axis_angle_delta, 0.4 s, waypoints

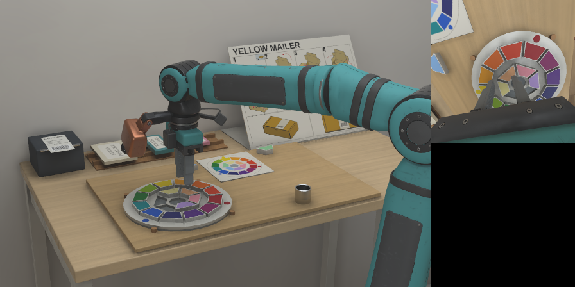R 383 348 66, -1 0 -100, -94 -33 0, 37. Camera -981 401 667, 93 -8 -36, -9 -100 0

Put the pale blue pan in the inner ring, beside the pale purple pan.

position: 13.9 -0.9 -0.8; rotation: -0.14 -0.23 -0.96 1.4
